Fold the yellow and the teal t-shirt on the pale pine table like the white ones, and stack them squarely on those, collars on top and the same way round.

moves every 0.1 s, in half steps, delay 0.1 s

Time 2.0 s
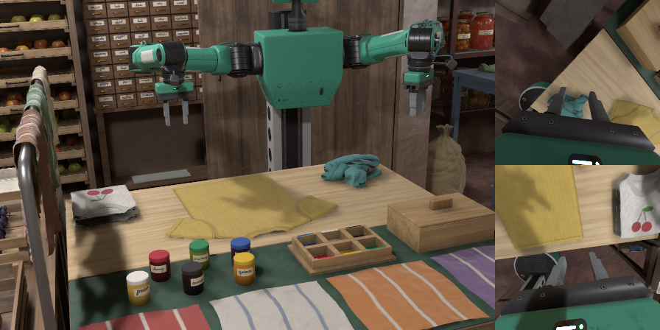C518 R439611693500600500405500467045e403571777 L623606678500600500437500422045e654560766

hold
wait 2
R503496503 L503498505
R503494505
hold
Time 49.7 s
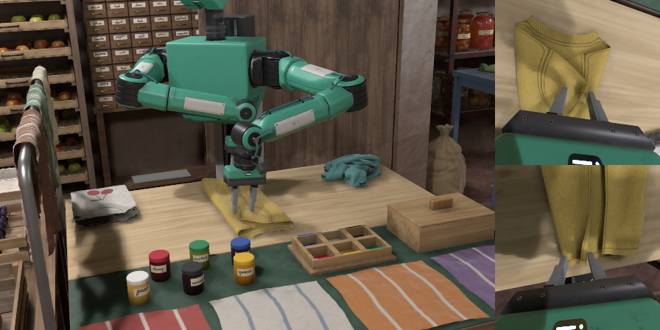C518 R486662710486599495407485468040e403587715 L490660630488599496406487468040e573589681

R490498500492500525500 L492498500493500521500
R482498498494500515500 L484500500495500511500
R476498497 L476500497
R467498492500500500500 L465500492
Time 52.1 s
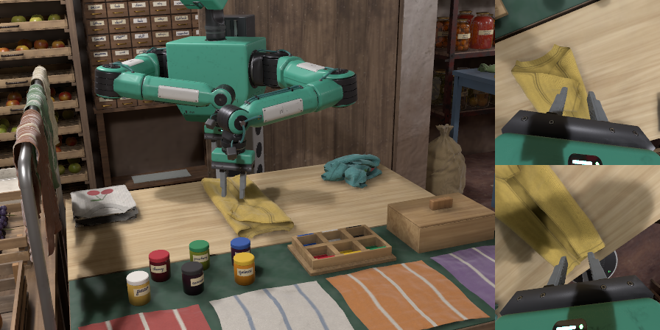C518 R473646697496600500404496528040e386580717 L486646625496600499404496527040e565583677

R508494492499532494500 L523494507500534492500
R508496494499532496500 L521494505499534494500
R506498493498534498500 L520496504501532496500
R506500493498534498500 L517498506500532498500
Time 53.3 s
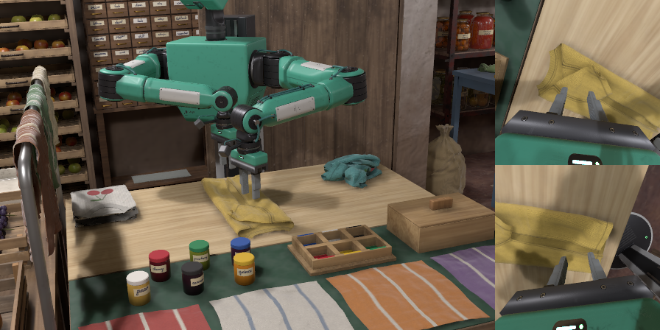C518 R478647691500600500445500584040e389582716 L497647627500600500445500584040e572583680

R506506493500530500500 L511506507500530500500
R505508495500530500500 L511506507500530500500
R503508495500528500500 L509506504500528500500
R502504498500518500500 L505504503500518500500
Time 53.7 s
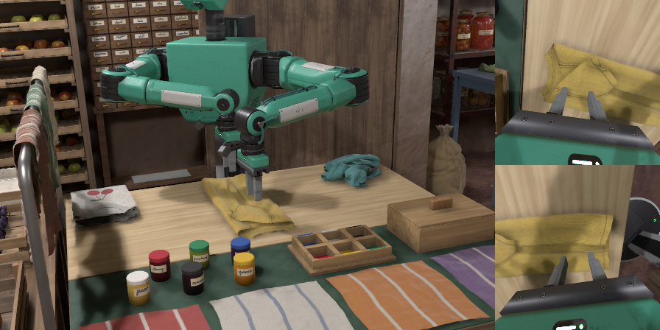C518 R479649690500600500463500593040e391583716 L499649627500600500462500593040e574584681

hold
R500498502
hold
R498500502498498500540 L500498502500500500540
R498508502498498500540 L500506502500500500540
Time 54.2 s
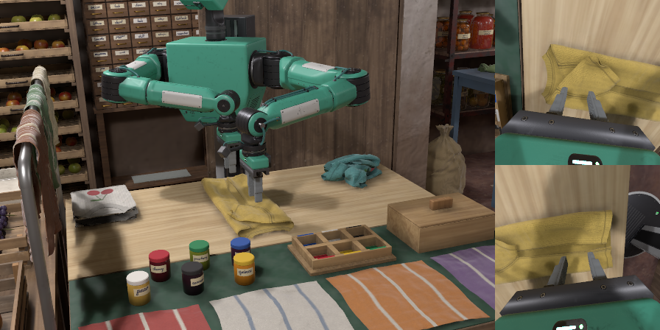C518 R479649689500600500468500595040e391583716 L499649628500600500467500595040e574584681

R500516502500500500540 L499516504500500500540
R499528504500500500538 L499526504500498500540
R499538504 L499534504498498500540
R497542503 L500538502498500500540
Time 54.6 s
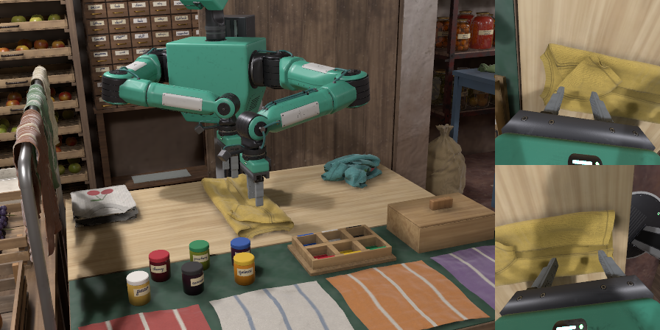C518 R479654689500600500467500594080e392587716 L500654628500600500467500594073e574587681

R500540502 L501538504500500500530
R500532502 L502530502
R500522502 L499522504
R498510502 L499510504
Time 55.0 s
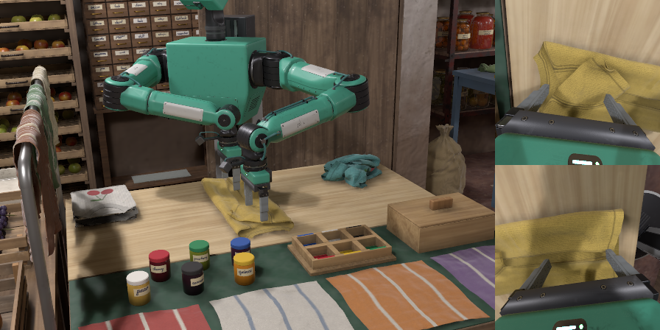C518 R479662689500600500467500594110e392591716 L500661628500600500467500594110e574590681

hold
hold
hold
R500500502
L500500502
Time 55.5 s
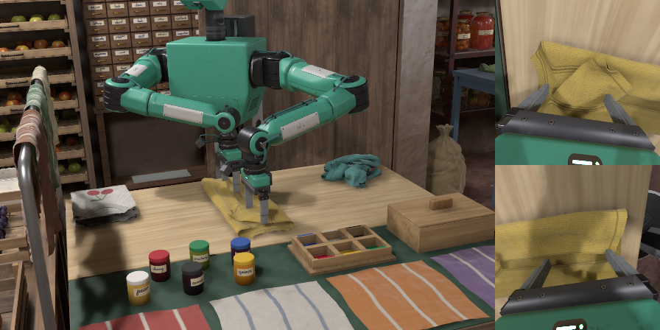C518 R479663689500600500467500594110e392591716 L500662628500600500467500594110e574590681

R499502504
L500502502
R500502502
L498502502
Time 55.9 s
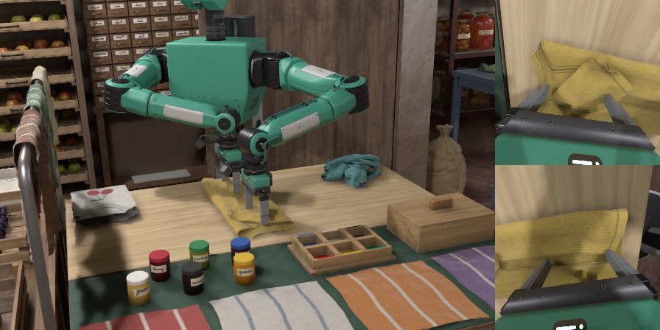C518 R479664689500600500467500594110e392591716 L500663628500600500467500594110e574590681

R500502502 L500502502
L499502504
R499502504 L499502504
hold
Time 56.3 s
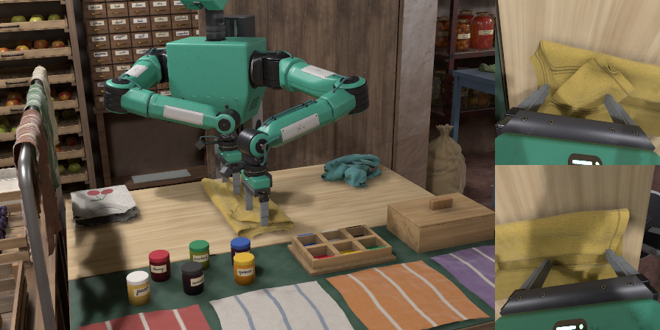C518 R479664689500600500467500594110e392592716 L500664628500600500467500594110e573590681

R500502502 L500500502
L500502502
R500500502
hold
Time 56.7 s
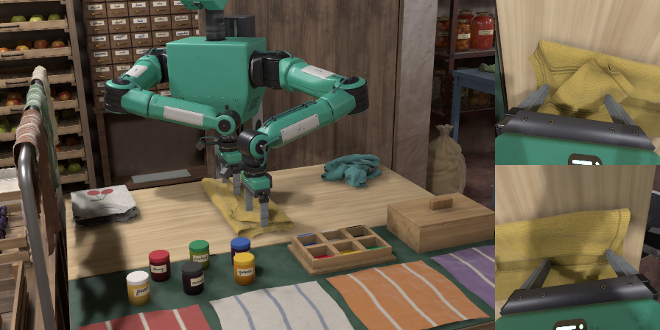C518 R479665689500600500467500594110e392592716 L500665628500600500467500594110e573591681

hold
R493498503500494500500 L503498505500496500500
R483500502500486500500 L511500513500488500500
R475502501498482500500 L518500519500482500500
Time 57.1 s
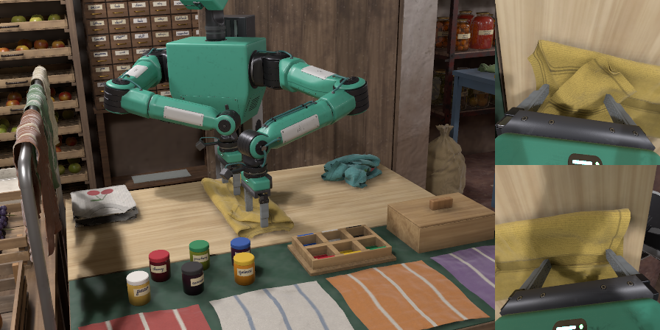C518 R478665689500600500464500593110e391592716 L500665628500600500465500594110e574591682

R475502501498480500500 L520500521498480500500
R475500501500478500500 L518500520498478500500
R476500499500478500500 L518500520500478500500
R476502499500480500500 L518500520500480500500
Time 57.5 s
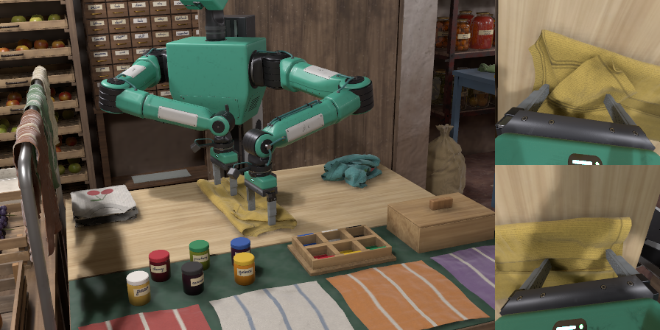C518 R473666689500600499451501587110e387592717 L504665632500600500451500587110e579591685

R476500499500480500500 L517500522500480500500
R476500497500480500500 L517500522500480500500
R479500495500478500500 L515500524500480498500
R482500496500482500500 L512500519500484498500
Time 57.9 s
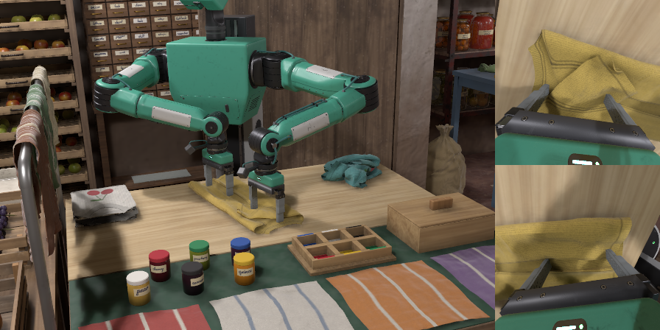C518 R468666688500600500438501579110e383591718 L508666636500600500438500579110e584591688

L506500512500492500500
hold
hold
hold
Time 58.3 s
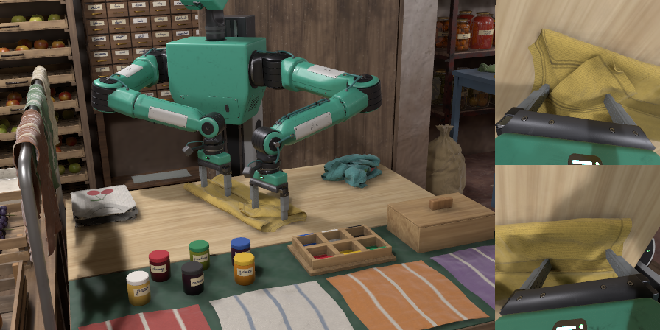C518 R467666687500600500434500575110e382591718 L509666638499600500434500575110e585591689

R496500499498498500500 L501500504500498498500
R491500496498492500500 L506500510498492498500
R487500493500486500500 L511500513498486500500
R484500488500482500500 L514500518500484500500
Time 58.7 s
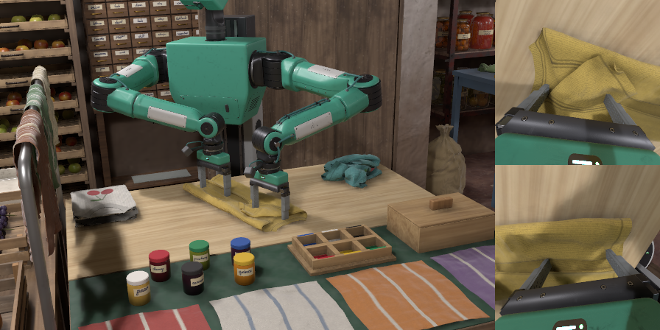C518 R465666686500600500430500571110e381591719 L510666639500600500430500571110e586591690

R485500486498480500500 L514500518500482498500
R483500486498480500500 L514500520498480498500
R481500485500478500500 L515500524498478500500
R481500483500476500500 L516500528500476500500
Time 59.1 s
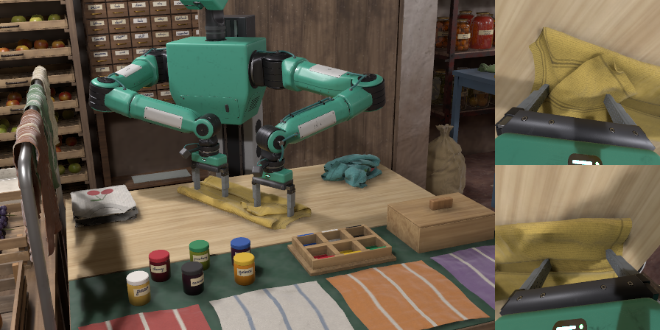C518 R462666683500600500420500560110e380591719 L513666643499600500420500560110e590591693

R482500480498474500500 L516500530500474498500
R480500479498472498500 L515500532498472498500
R480500479498472498500 L514500536498472498500
R483500478498470500500 L513500540500470498500
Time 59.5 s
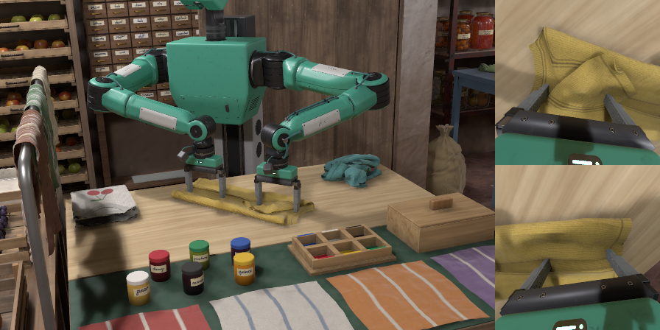C518 R459666679500600500411500546110e378591719 L516666649500600500411500546110e593591695

R484500478498470500500 L511500541500470498500
R484500478500468500500 L511500543500470498500
R486500478500470498500 L506500546500470498500
R488500479498470498500 L503500548500470498500
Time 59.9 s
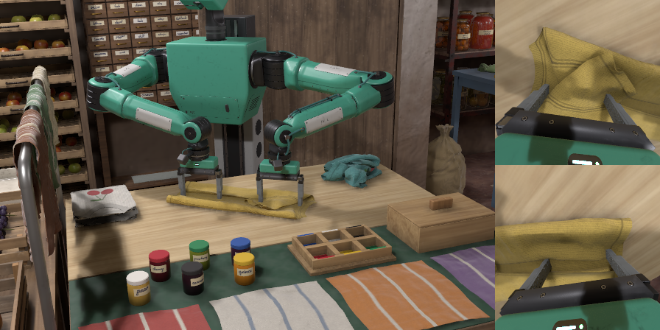C518 R455666674500600500403500522110e378591720 L518666658500600500403500522110e598591701

R488500479498470500500 L501500549498470498500
R490500479498468500500 L501500551498470498500
R494500482500470500500 L499500551500470500500
R496500483500470498500 L497502551502470500500
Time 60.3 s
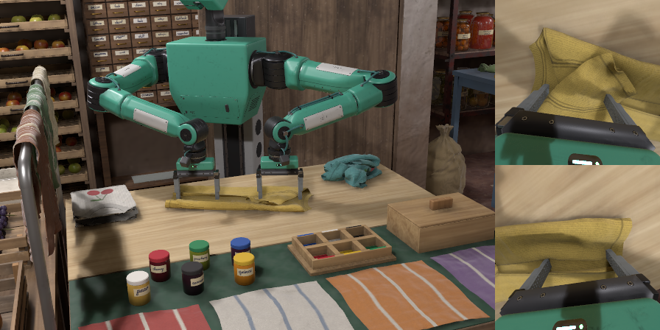C518 R453666669500600500400500500110e378591719 L518666668500600500400500501110e601591705

R497500485498472498500 L493500548500472498500
R497500485498474498500 L491500547500474498500
R499502487500476500500 L489502547500476498500
R500500490500476500500 L490502545500476498500
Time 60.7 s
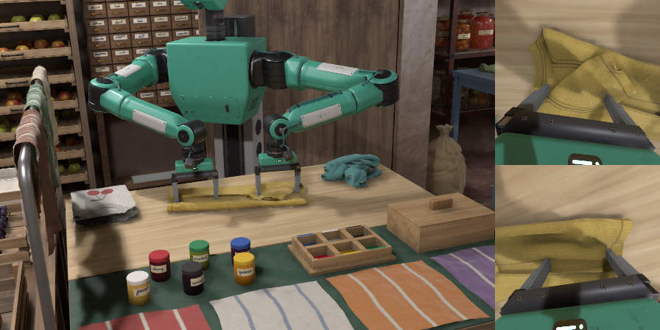C518 R453666666500600500402500481110e380591719 L517666677500600500402499481110e603591706

R502500492500478498500 L491500541500478498500
R502500492498480498500 L492500537500482498500
R503502495498482498500 L490500535502484498500
R503502497500484500500 L489502530502484498500
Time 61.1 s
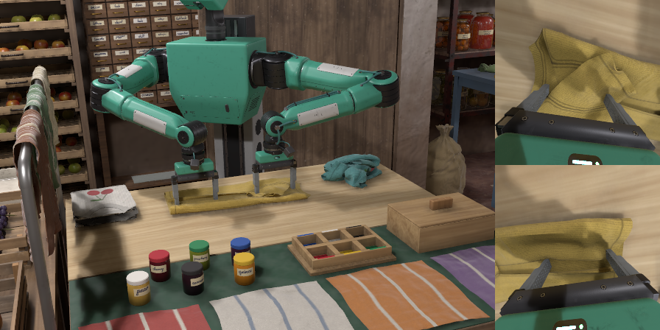C518 R453666664500600500405500468110e381592719 L515666684500600499405500468110e603592707

R502500498500488500500 L493502523500488498500
hold
L499500506
hold
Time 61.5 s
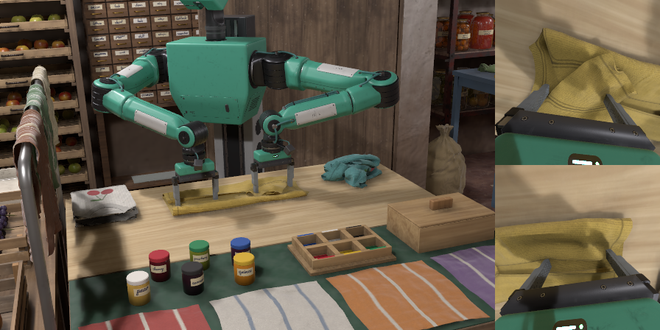C518 R453666663500600500408500462110e382592718 L514666687500600499408499462110e602592706

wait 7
R496486507500502498500 L498488500
R493474513 L497476497
R491464514500502498500 L494468492500504498500
R490462516500502498500 L492466490
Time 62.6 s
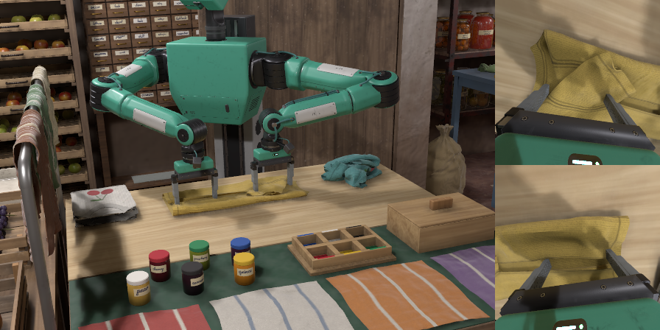C518 R452663664500600500407500462110e379589719 L514663686500600500407500462110e602592706

R486466515500504500500 L489468485
R486474517500504500500 L485470484502502500500
R482480516498504500500 L478474481504504501500
R480482518497504497500 L469476474506504501500
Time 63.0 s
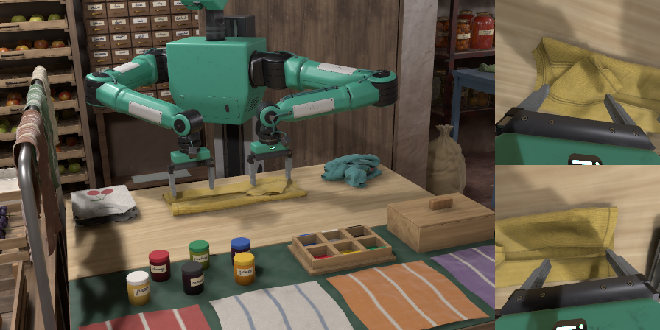C518 R450658667501600500407501464110e376586720 L512658684500600501407501464110e601591704

R478486517495502497500 L456478467506504501500
R473486519492502498500 L445478461506504501500e448498449
R471488518492504498500 L433478454506504501500e439498443
R471488520495504497500 L425480452505502503500e431500443
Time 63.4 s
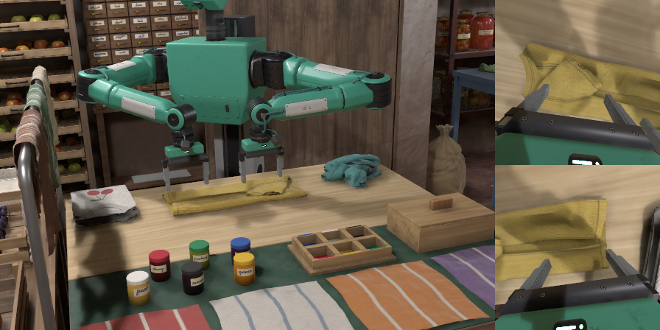C518 R446654670502600496406501466110e368584723 L503653676499600505406501467110e593591696

R469490518495504497500 L419484451505502503500e425504444
R472492516492504498500 L417486452506504501500e418506444
R475494513492504498500 L414488456506504501500e415506448
R477494511495504497500 L419490461505504503500e420504457
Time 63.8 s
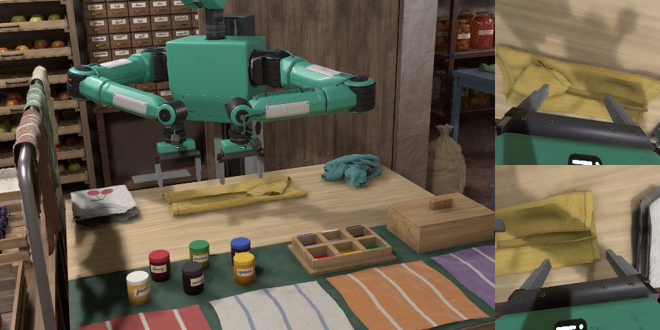C518 R440653673504599491405501469110e360582727 L487650665498599510405501469110e577591684

R479496510495502497500 L426494467504504501500e424506464
R484496507497502497500 L431496472504502501500e427506469
R486500507498500498500 L434502477502500498500e427502471
R488500506499500496500 L437502478500500498500e428500475
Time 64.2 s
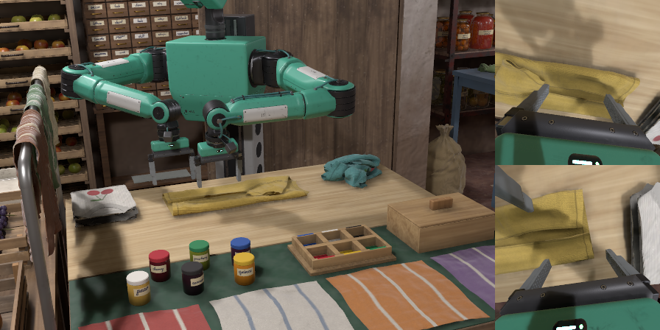C518 R435652675506599487404502471110e354582730 L469649657497599515404502471110e558592674

R488498506499500496500 L439502480501500496500e429504480
R489498504499500496500 L442502483
R491504504 L444508483500500498500
R491502504498500498500 L448508484500500498500
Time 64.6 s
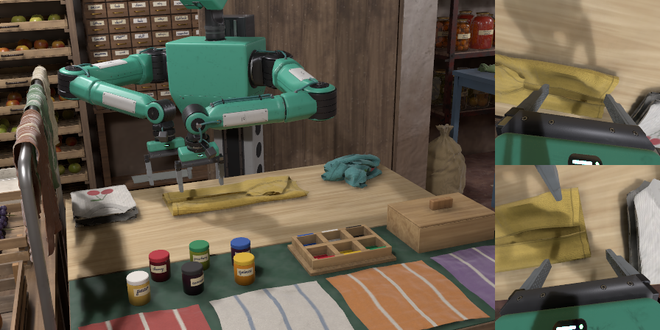C518 R433652675509599486404504471110e351583732 L457650652499599517404504471110e544593670

R493502505499500496500 L452510487502500498500
R495502503 L453510489
R497504503 L457510490500500498500
R497504503500500498500 L461510493
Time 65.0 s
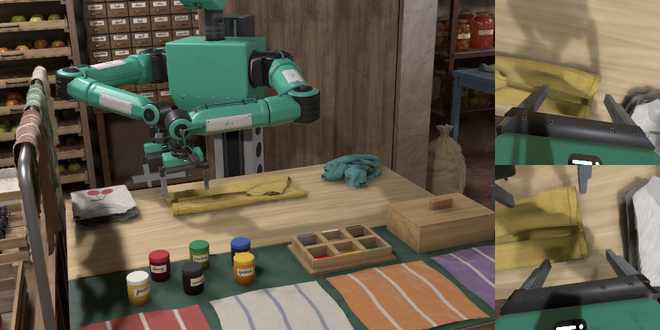C518 R431653676511598486405506471110e350584733 L448652649500598518404506472110e535594669

R497504503 L464510496500500498500
R498504502498500498500 L470510497
R500502502498500498500 L482506498
L494502501500500500500
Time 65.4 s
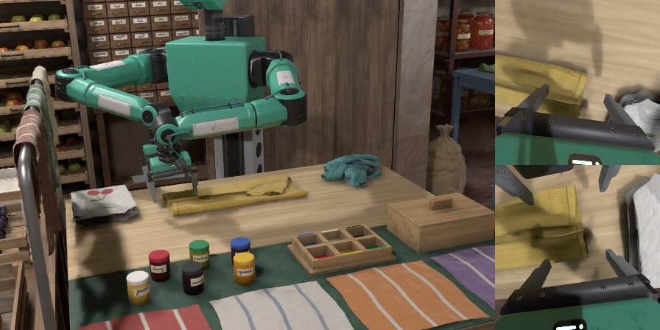C518 R431654676512598486405507471110e349585734 L440654647502598519404507472110e526595669

hold
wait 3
L502498502
hold
L502498500
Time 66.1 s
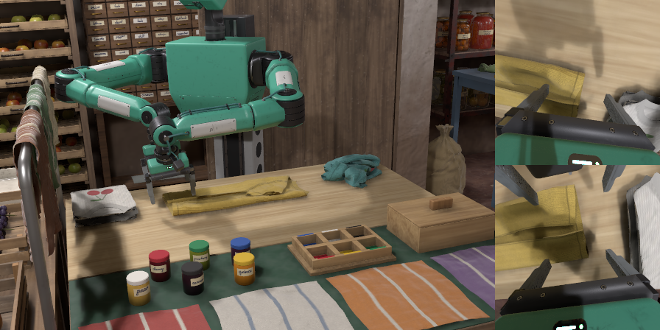C518 R431655676513598485405508471110e349585734 L439655647502598519404508472110e525596669

hold
hold
hold
R500504500500500500460 L502504502500500500460
R500512498500500500460 L503512503500500500460
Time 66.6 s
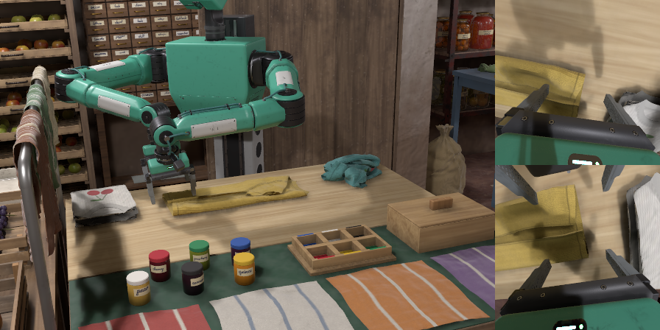C518 R431655676513598485405508471110e349585734 L440655647502598519404508472110e525596669

R500522498500500500460 L506520499500500500460
R499528496500500502461 L508526500500500500460e502510502
R499530494 L510528500498500500475e500506500
R501530496 L508528500
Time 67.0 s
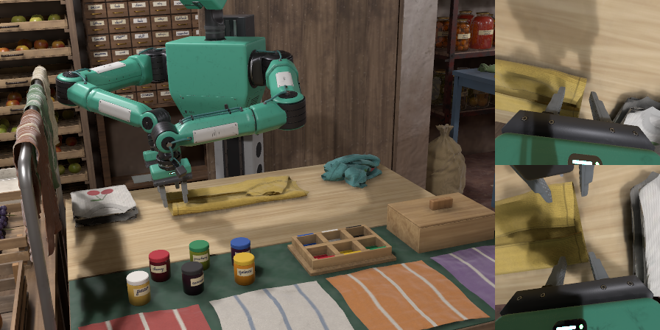C518 R431660674512598486405507471044e350588734 L441660647502598519404508472044e526597669

R500526498 L508522500
R500516498 L506516499500500502500
R500508500
hold
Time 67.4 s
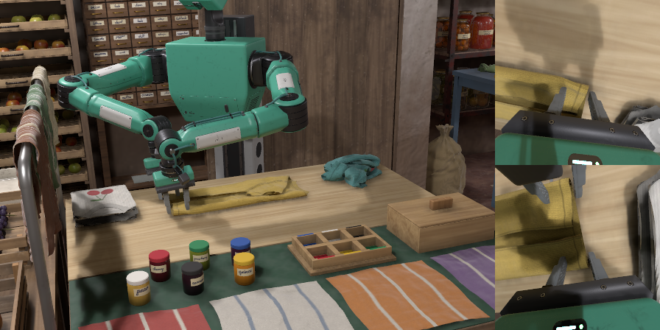C518 R431665674512598486405507471044e351591733 L442665646502598519404507472044e527599669

hold
hold
L500498502
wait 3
R500500502 L499500504
L499504504
R502502500 L501504504
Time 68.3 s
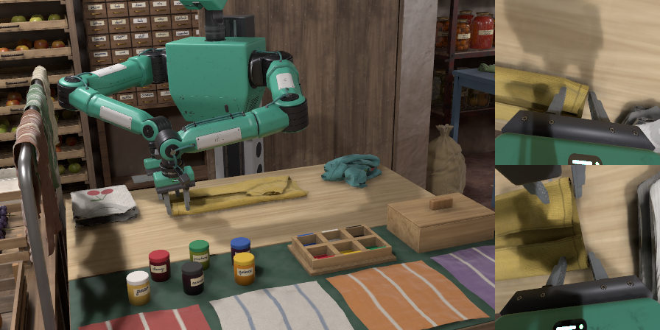C518 R431665673512598486405507471044e351591733 L442665646502598519404507472044e528599669

R502504500 L502504502
R502504502500498500500 L502504502
R500502502 L499506504
R500502502 L499506504
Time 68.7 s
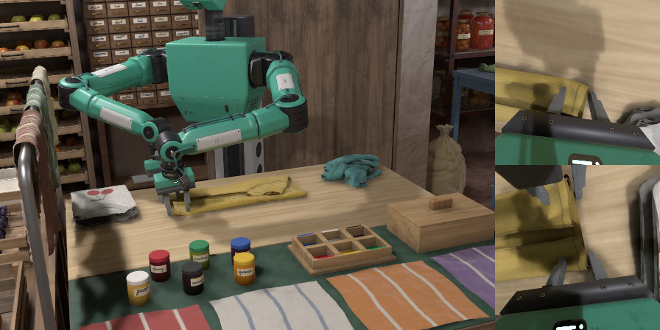C518 R431666673512598486405507470044e351592733 L442666647502598519404507472044e528600669

R500504500
R500506500
hold
R500504500 L499506504
